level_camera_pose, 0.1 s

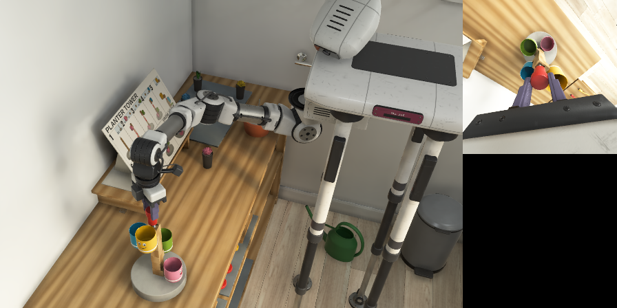R -190 1056 959, -1 100 0, 59 0 -81, 32. Base. Camera 2164, 2 66 75, 100 -4 0
R453764490499600500559500419032 B500500500

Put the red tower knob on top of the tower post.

R453767490500600500559500419000
